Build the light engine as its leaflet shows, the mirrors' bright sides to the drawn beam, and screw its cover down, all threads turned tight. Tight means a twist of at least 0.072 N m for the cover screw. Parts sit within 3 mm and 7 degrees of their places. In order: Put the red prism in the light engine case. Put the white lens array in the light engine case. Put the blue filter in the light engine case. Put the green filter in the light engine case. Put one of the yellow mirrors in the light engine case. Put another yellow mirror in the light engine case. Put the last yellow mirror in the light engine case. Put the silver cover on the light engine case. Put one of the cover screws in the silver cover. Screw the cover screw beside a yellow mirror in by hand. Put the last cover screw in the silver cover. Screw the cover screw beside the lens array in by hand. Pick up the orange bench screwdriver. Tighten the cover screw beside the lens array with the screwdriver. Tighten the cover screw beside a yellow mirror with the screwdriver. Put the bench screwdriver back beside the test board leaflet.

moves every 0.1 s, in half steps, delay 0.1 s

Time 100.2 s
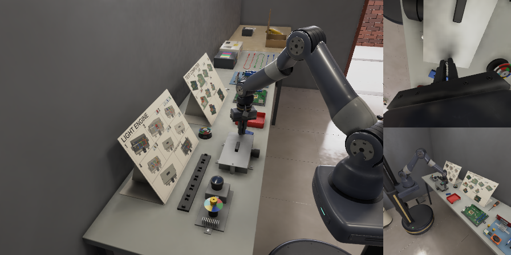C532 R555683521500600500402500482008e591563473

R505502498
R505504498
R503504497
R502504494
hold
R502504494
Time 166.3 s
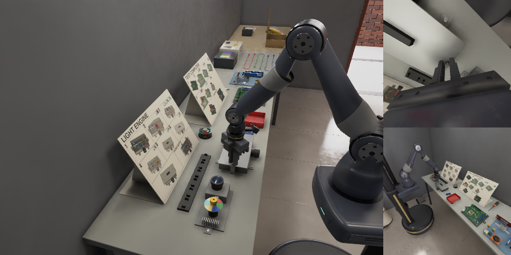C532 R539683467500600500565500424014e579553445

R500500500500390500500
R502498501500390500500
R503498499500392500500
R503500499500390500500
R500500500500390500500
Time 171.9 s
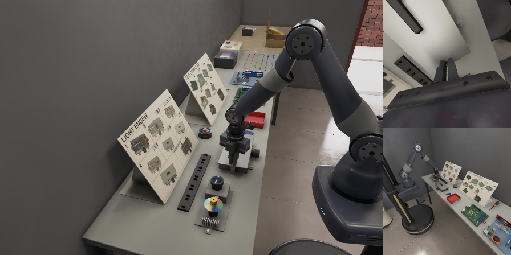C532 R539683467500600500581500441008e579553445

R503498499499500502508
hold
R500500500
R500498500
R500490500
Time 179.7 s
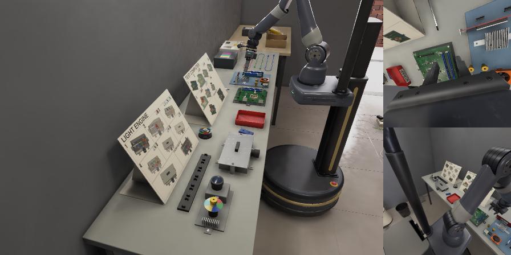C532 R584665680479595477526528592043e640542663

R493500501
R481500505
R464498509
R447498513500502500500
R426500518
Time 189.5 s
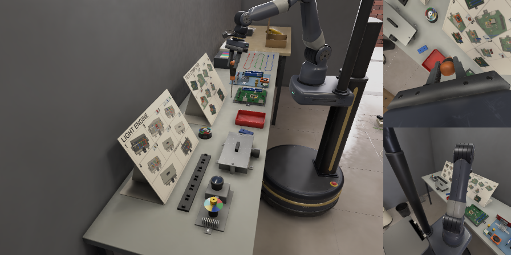C532 R548624585480596482432500573031e636541623

R502498490
hold
hold
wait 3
R503496503502500501500
hold
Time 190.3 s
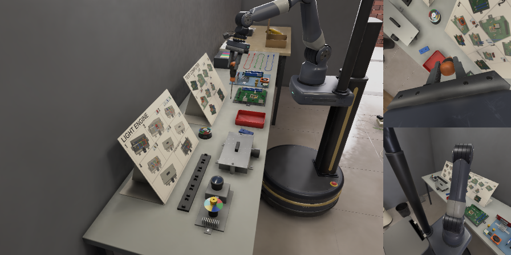C532 R548624583480596481431500572031e636541622

hold
R501498503
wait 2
B500504500
B500512500
B500522500
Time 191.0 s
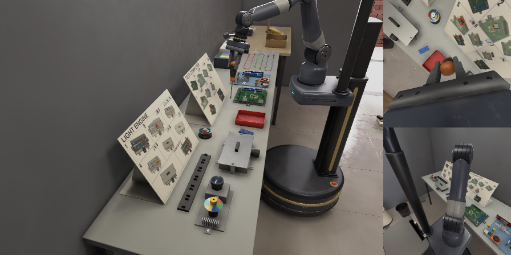C532 R548624583480596482431499572031e636541622

B499530500
B499538500
B500544499
B500550499
B499557500
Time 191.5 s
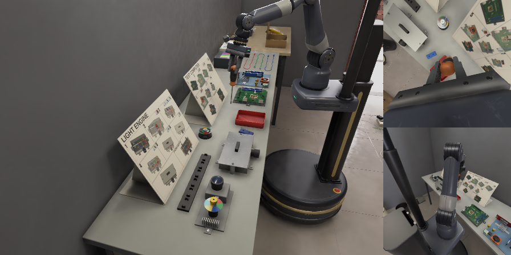C532 R546624566480596482431499572031e634541604

B499562500
B499565500
B499566499
B499568499
B499568500
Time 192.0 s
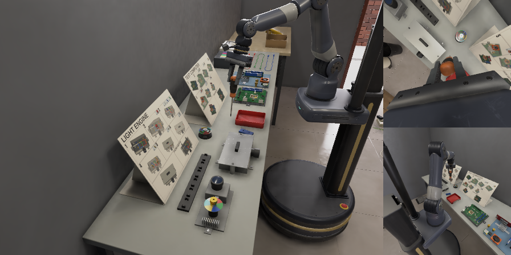C532 R542624528480596482431499572031e629541563

B499568500
B499565499
B499562499
B499558500
B499554500
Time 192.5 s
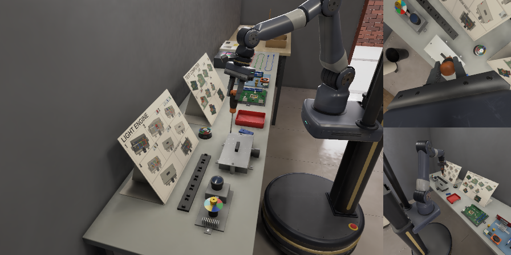C532 R537624492480596482431499572031e625541527

B500546500
B500541500
B500533500
B499525499
B499516499
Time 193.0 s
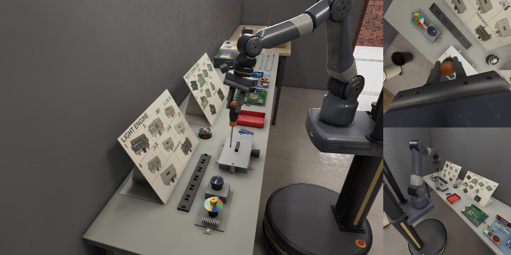C532 R535624471480596482431499572031e623541509

B500508500
hold
hold
hold
hold
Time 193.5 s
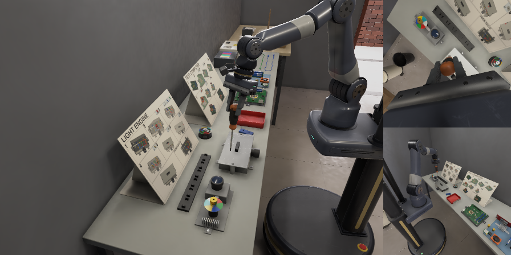C532 R534624467480596482431499573031e623541505

R502508501
R503518503
R502534505
R502544505
R503538503
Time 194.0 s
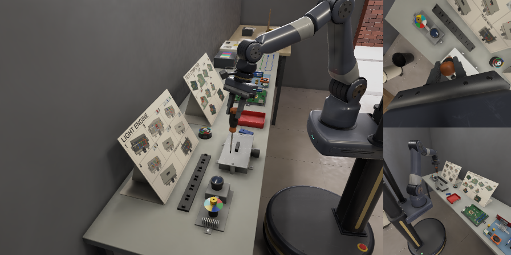C532 R534630467479596482431499573031e621542504

R503524503
R503510503
hold
hold
R502498501
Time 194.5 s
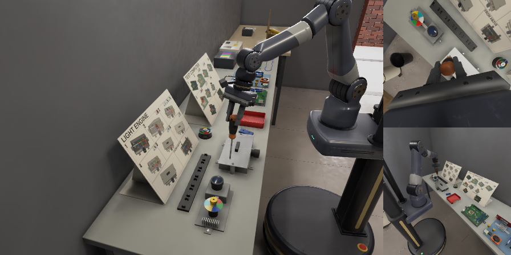C532 R535635467480596482431499573031e620543504

hold
R506500500
R511500500
R513500499
R513502501
R513502501
R513502501
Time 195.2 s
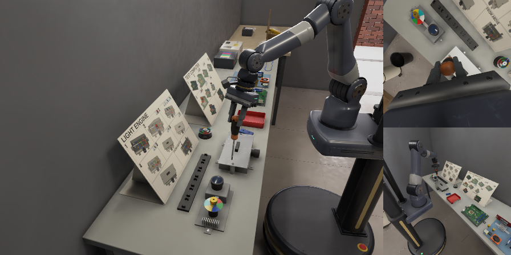C532 R537636467480596482431499573031e621542504

R511502500
R507506499
R503508499
R500508500
R498506499
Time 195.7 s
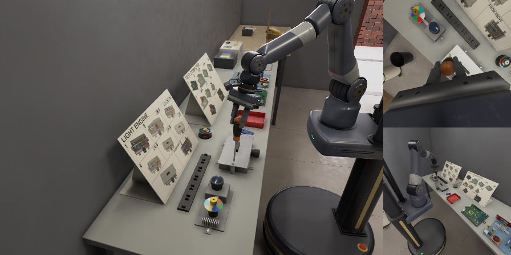C532 R539638466480596482431499573031e621542504

R498506499
R498508499
R499508502
R499508502
R500508500
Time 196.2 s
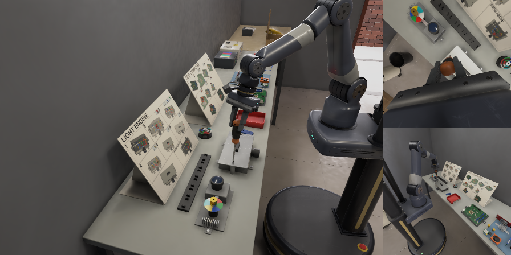C532 R538640466480596482431499572031e620543503

R502498501
hold
R503498503
hold
hold
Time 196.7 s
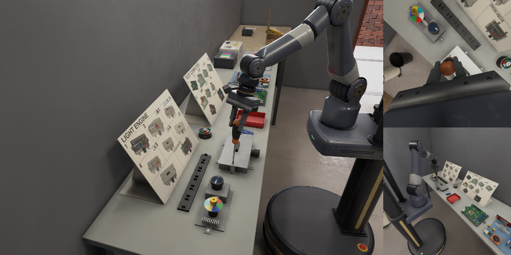C532 R538640466479596482431499572031e620543503

hold
R502500501500508500500
R501504503498524499500
R501510503498534499500
R501512503498538499500
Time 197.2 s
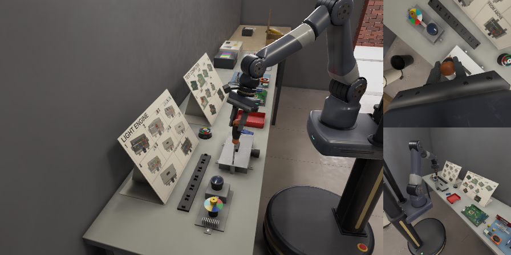C532 R538640466477596484440499580031e621542503

R501512503498538499500
R499510502499538497500
R499510502499538497500
R500508504496540499500
R500508504496540499500
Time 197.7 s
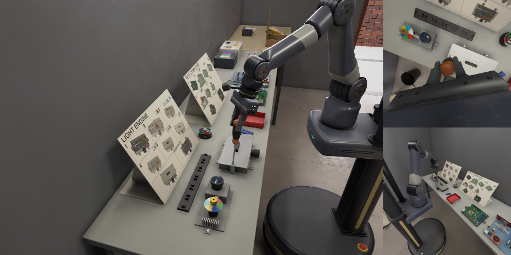C532 R537640466474596492468499595031e621542501

R502510501498538499500
R504510501498538499500
R502510505496538499500
R503508503496538499500
R499510504497538497500
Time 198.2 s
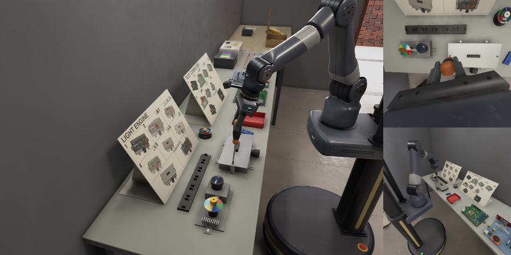C532 R537640467472596501504500600031e621543499

R499510502497540497500
R501510503496540499500
R506508502497538501500
R501508503496538499500
R501506503496538499500
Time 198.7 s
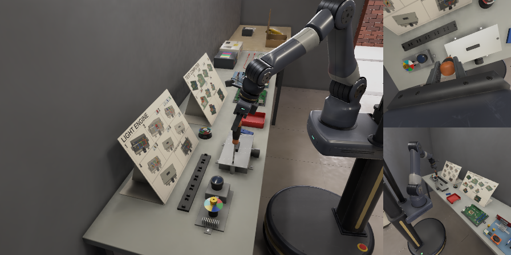C532 R537640468474596511540500592031e619545497

R500508504496538499500
R504508501497538501500
R502508501498540499500
R501508503496540499500
R503508503496540500500
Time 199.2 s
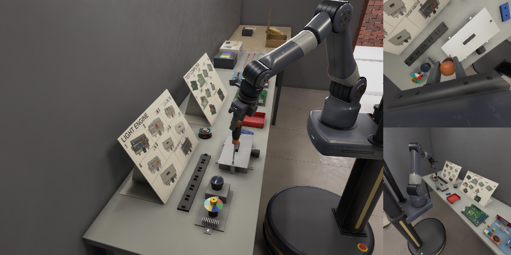C532 R537640468480596519569500572031e617547494

R504506501497532501500
R504506501497522501500
R502508505496516500500
R499508504496516499500
R501498503500498500500
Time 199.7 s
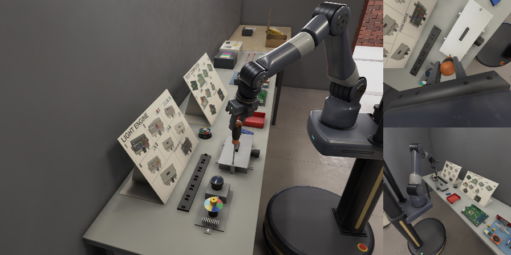C532 R538640469486597521586501551031e614549493

hold
hold
hold
hold
R501490503
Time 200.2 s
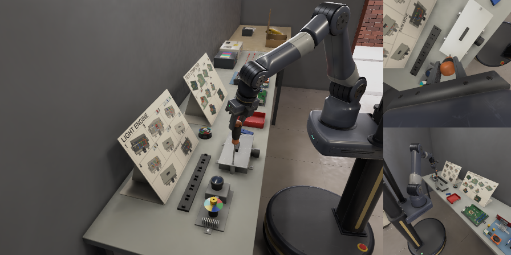C532 R538640469485597521585501553031e615548493

R504480501502498501500
R507466514500488500500
R511462530499476497500
R518474557498458495500
R526490580496440494500
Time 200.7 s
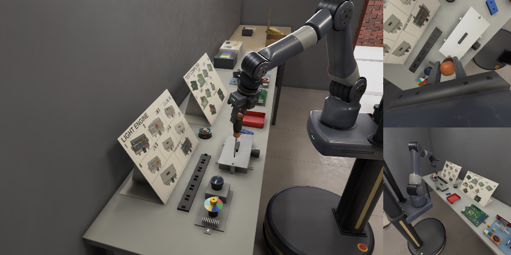C532 R539634473484597519577500564031e618545497

R530498587498432495500
R528498587500430496500
R528498585501430498500
R529498589500428500500
R528498587501430503500
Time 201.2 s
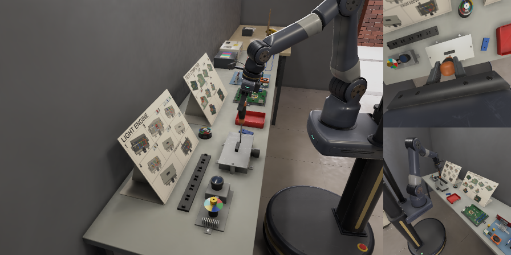C532 R546633497479598505522500597031e631537511

R527498588500432504500
R525500572502442505500
R518502557502454505500
R512508535503470503500
R508510518501486503500
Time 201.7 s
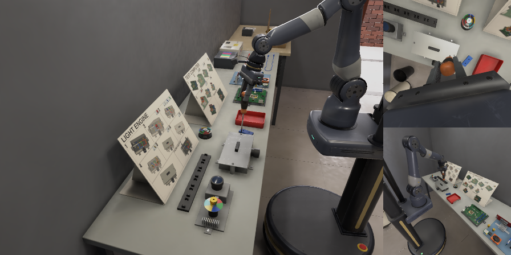C532 R552634516476597493470500595031e639533519

R504508506
R501502503500498500500
hold
hold
R502498501
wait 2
R500500500
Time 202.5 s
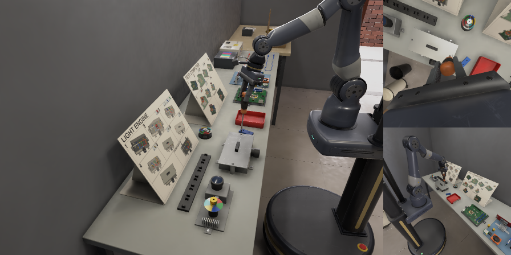C532 R553635517476597492466499594031e639533520

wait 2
R502498501
hold
R504500501
R504502506
R507502509
R507504509
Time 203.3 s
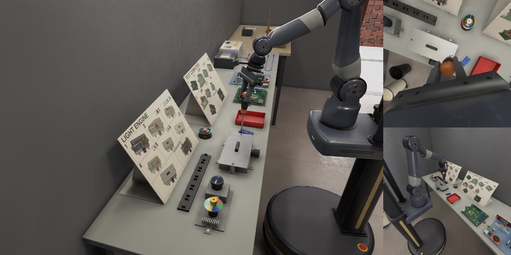C532 R553636518476597492466499594031e639533520

R507506509
R507506509
R505504509
R503504508
R500508504
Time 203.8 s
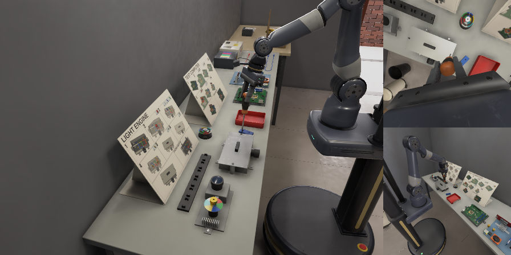C532 R554637520476597492466499594031e640533521

R499510502
R499508502
R497508501
R497508501
R498508499
